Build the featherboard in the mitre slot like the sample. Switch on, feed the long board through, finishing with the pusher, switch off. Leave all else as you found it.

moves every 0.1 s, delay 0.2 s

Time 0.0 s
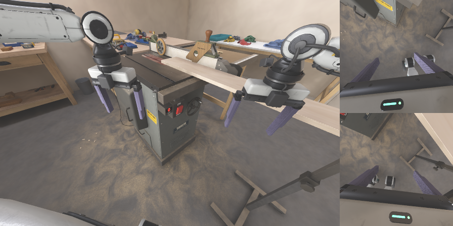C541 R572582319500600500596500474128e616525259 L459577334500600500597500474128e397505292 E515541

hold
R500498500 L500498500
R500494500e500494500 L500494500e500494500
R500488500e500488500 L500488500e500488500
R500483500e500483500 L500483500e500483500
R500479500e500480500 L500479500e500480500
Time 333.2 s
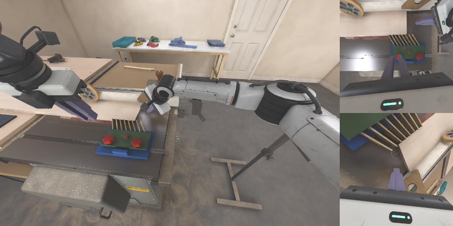C544 R476608362460582542444442560000e567546303 L438571315501595531600499500027e374534262 E500544

R557498471
R557498471e557495475
R556499471e555493470 L502499501501500500500
R554502470 L509499510505498501500
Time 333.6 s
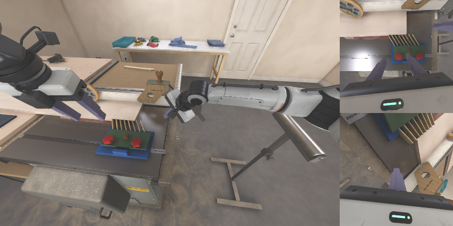C544 R500607351460581543445442559000e593544297 L438571315501595531600499500072e374534262 E500544

R551507469 L518498522509496502500
R546515469502501502500 L528498532513495503500
R540524468504502504500 L533497538517494504500
R533532467505502505500 L536496541518494504500
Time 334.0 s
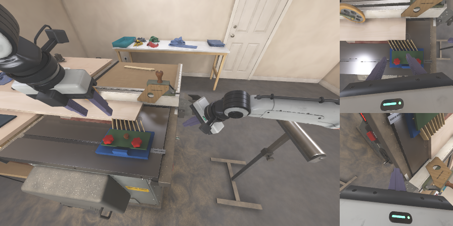C544 R523608338460581543445441559000e616543282 L443571322497592540600501504072e377533267 E500544

R527537467507503506500 L536496541518494503500
R521541469507503506500 L534496540518494503500e539496532
R515542472507503506500 L533495539518494503500e539496528
R506544478508501506500 L534495539519494503500e542498526
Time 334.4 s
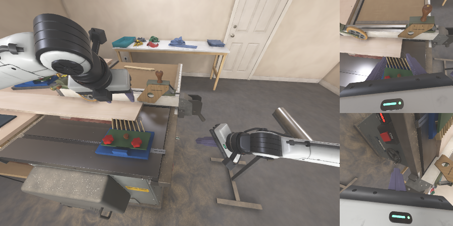C544 R536623323455573552453431555000e631551260 L459569339488578561599504514072e392532283 E500544

R498545483508500506500 L535496540519494504500
R488546488508499507500 L535495540518494504500
R481547493508499507500 L535494539518494504500
R476547495508498506500 L534494538519494503500
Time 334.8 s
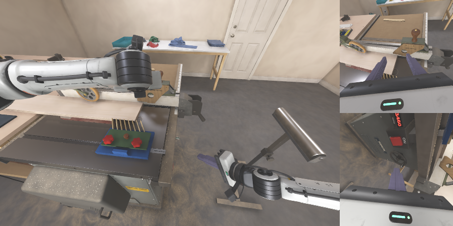C544 R538642314450562560461421548000e634563249 L474567357477558578597504525072e411531295 E500544

R476546496508499506500e473551484 L533494537518495503500e550505509
R480538497507499505500e475542483 L527495530515496503500e542504505
R485527497505499504500e480530486 L520496522511497502500e532504502
R492515498 L510498512506499501500
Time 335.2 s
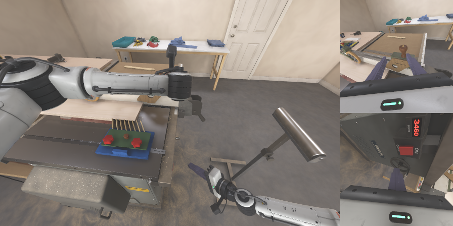C544 R528663312443549566468413538000e624585242 L488565373467535588594501534072e434534302 E500544

L503499504
R500500501501500500500
L499501500500500500500
hold
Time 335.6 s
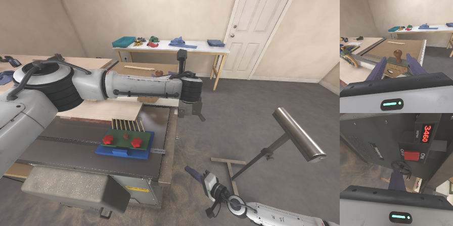C544 R525668311441545567471411534000e619593239 L493564377465528590593500536072e443535302 E500544

hold
L500500500
hold
R500499500
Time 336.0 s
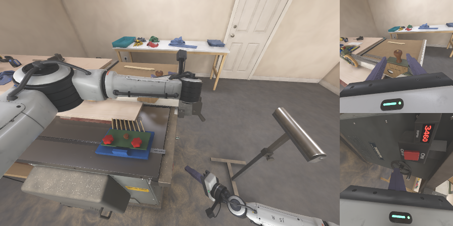C544 R525668311441545567471411534000e619593239 L492564377465528590593500536072e443535302 E500544

hold
hold
hold
hold
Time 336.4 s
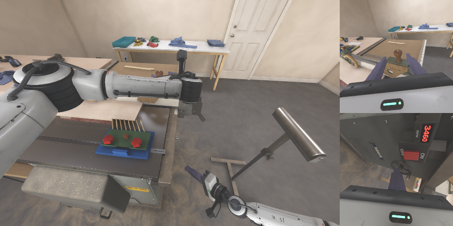C544 R525668311441545567471411534000e619593239 L492564377465528590593500536072e443535302 E500544

hold
hold
hold
hold
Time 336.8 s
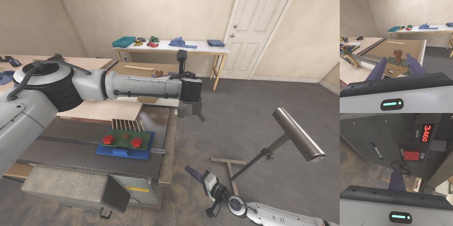C544 R525668311441545567471411534000e619593239 L492564377465528590593500536072e443535302 E500544

hold
hold
hold
hold
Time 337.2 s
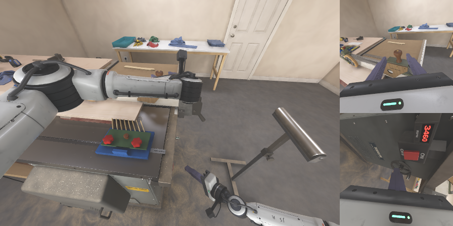C544 R525668311441545567471411534000e619593239 L492564377465528590593500536072e443535302 E500544

hold
hold
hold
hold
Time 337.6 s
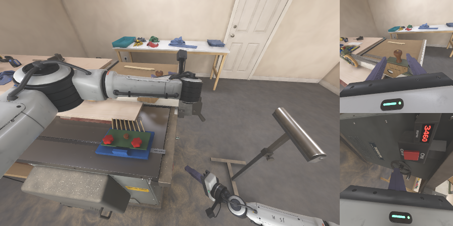C544 R525668311441545567471411534000e619593239 L492564377465528590593500536072e443535302 E500544

hold
hold
hold
hold
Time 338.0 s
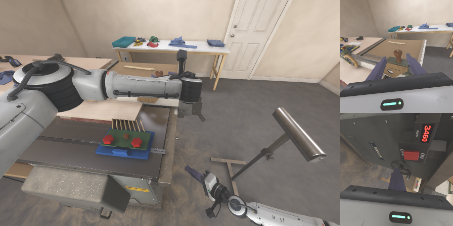C544 R525668311441545567471411534000e619593239 L492564377465528590593500536072e443535302 E500544

hold
hold
hold
hold
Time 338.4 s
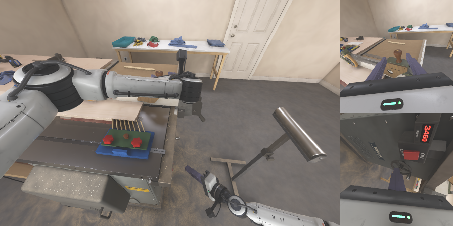C544 R525668311441545567471411534000e619593239 L492564377465528590593500536072e443535302 E500544

hold
L497503510
L494506520
L492508526
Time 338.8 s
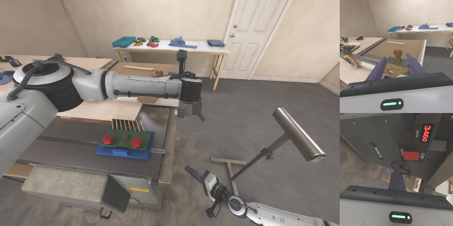C544 R525668311441545567471411534000e619593239 L492564377465528590593500536072e443535302 E500544

L492509527
L492509528
L492509527e502504500
L493508524e504501500
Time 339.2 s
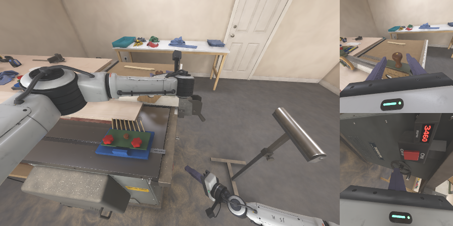C544 R525668311441545567471411534000e619593239 L489568389465528589593500537072e443538302 E500544

L494506519e503503500
L497503510
hold
L500499500
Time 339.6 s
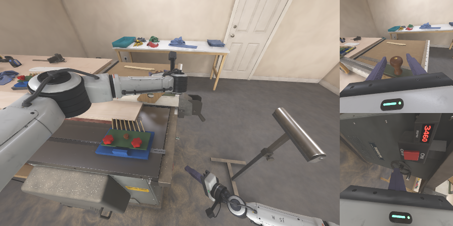C544 R525668311441545567471411534000e619593239 L486571398465527589593500537072e444539302 E500544

hold
hold
L500500500500500500460
L500500500500500500460
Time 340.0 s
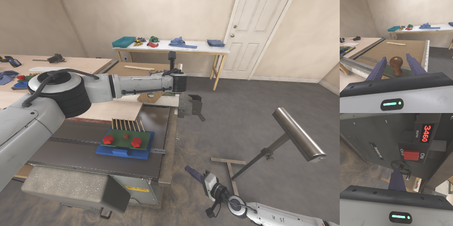C544 R525668311441545567471411534000e619593239 L486571399465528590593500536072e444540302 E500544

L500500500500500500460
hold
hold
L500500500500500500460
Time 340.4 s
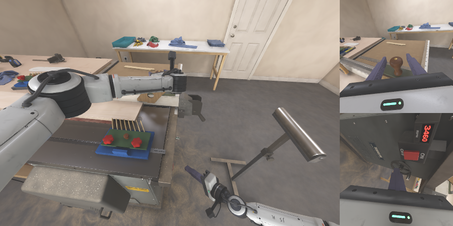C544 R525668311441545567471411534000e619593239 L486571399465528590593500536064e444540302 E500544

L500500500500500500490
L500500500500500500490
L500500500500500500490
hold
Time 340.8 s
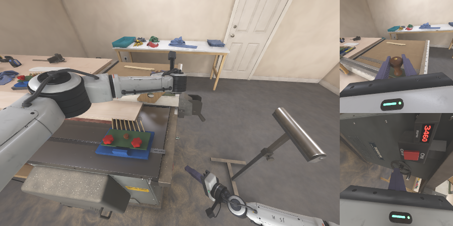C544 R525668311441545567471411534000e619593239 L486571399465528590593500536039e444540302 E500544

hold
hold
hold
L497503500
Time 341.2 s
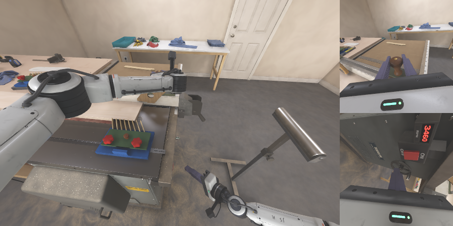C544 R525668311441545567471411534000e619593239 L486571399465528590593500536039e444540302 E500544

L494507500
L490511501
L488512501
L481509502
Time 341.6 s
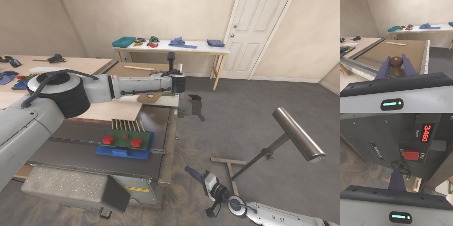C544 R525668311441545567471411534000e618593239 L485572399465527590593500536039e443540303 E500544

L471507503
L456507505
L448507506e460497495
L436507507e456496493
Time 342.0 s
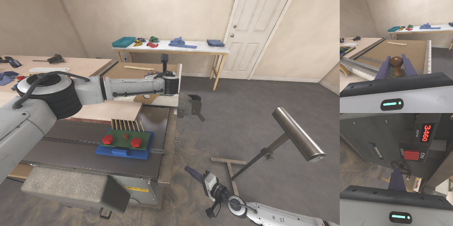C544 R525668311441545567471410534000e618593239 L478573400466527590594499535040e437541303 E500544

R498500501 L431508507e455498490
R498500501 L432508507e458499488
L436508506e464499488
R500500500 L437508506
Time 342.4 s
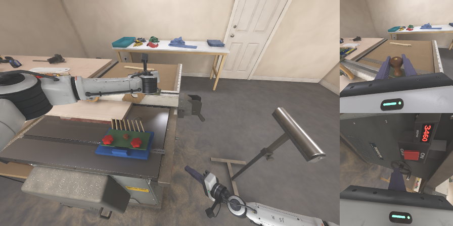C544 R525668312441545567471410534000e618593239 L462573402468527591594499533039e421539300 E500544

L435508506
L433508506
L434508506e473500485
L435508506e476498485
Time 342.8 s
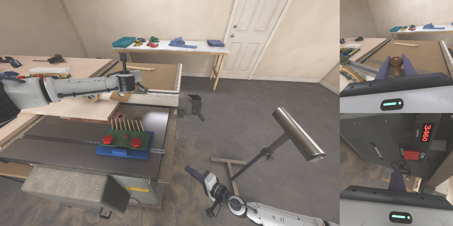C544 R525668312441545567471410534000e618593239 L439573405469527591595499533039e407539295 E500544

L434508506e477501485
L433508506e480502486
L432508506e482500486
L433508506
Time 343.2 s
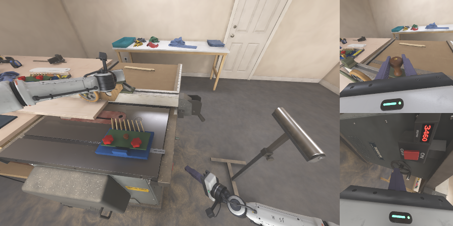C544 R525668312441544567471410534000e618593239 L422573407469527591595499532039e396539288 E500544

L433508506
L433508506
L433508506
L434508505e493502493
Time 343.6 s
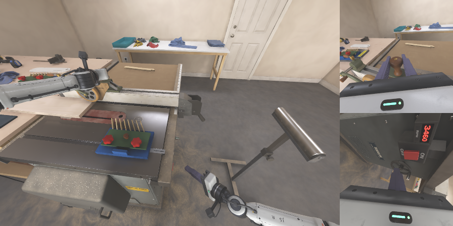C543 R525668312441544567471410534000e618593239 L399573410469527591595499532039e389539283 E500544

L439508505e496500495
L441508505e499501498
L442508504
L450508503
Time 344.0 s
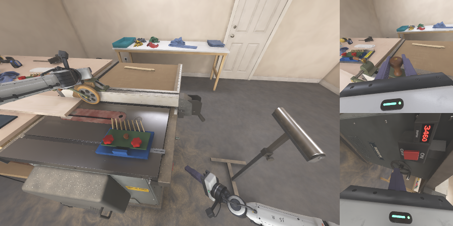C543 R525668312441544567471410533000e618593239 L377573413468527591594499533039e385539279 E500544

L460507502
L472507501
hold
hold
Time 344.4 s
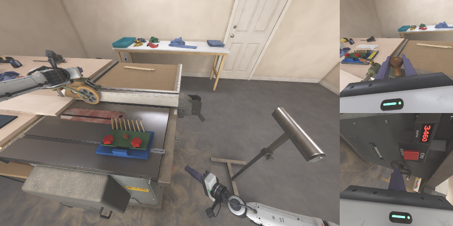C543 R525668312441544567471410533000e618593239 L366573414469527591594499533040e386540279 E500544

hold
hold
hold
R487500503
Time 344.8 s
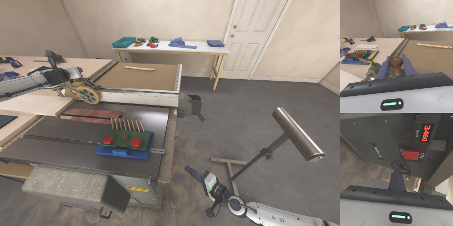C543 R524668312441544567471410533000e618593239 L365573414469527591594499533039e385540279 E500544

R475500504
R470501504
R472501504
R477501503
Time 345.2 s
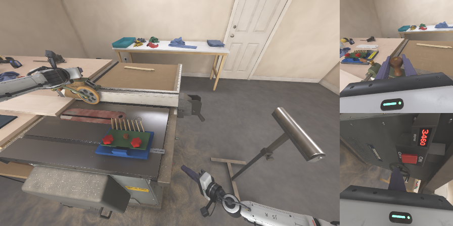C543 R518668313441544567471410533000e615596241 L365573414469527591594499533039e385540279 E500544

R482501503
R485500503
R486500503
R491501502
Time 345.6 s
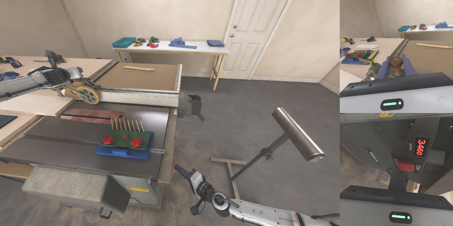C543 R509668314441544567471410533000e609600244 L365573414468527591594499533039e385540279 E500544

hold
hold
R497500501
hold
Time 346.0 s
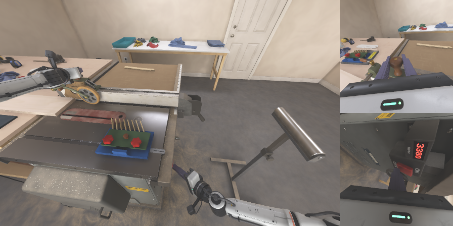C543 R507668314441545567471411534000e607601245 L365573414468527591594499533039e385540279 E500544

hold
hold
R509500500 L483503499
R523500498e517489493 L492499498
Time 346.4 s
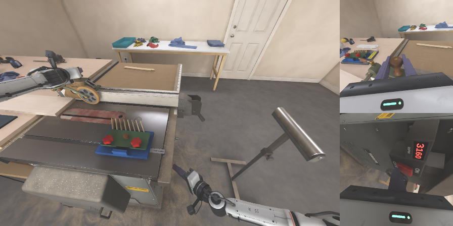C543 R507668314441545567471411534000e607601245 L365573414468527591594499533039e385540279 E500544

R535500496 L501495497
R540500494 L512493496
R542500495 L524496495e501495500
R540497495 L538499494e502496502
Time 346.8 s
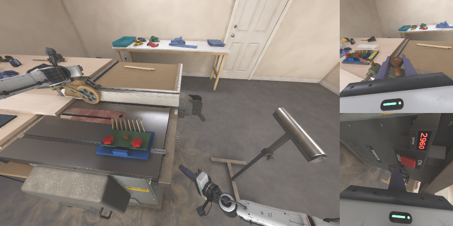C544 R517668312441545567471411534000e614597242 L368572413468528590594499534039e386539278 E500544

R536492496498502501500 L551499493e505497505
R530488498496505501500 L553499493e507497506
R521487500493511503500 L548499493
R514488501489516504500e508487505 L541499494
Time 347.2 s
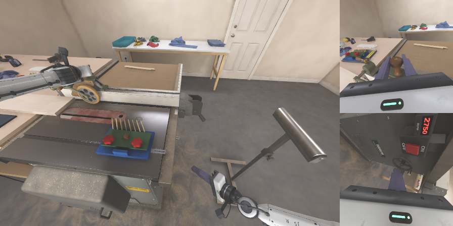C544 R536666310442546567472411537000e624588236 L383571411465527590593500536039e387537278 E500544

R512488501486518504500 L539499494
R512484502483521505500 L545500494
R513480501481525506500 L552500493e516498514
R512478500479527506500 L555500493e517497513
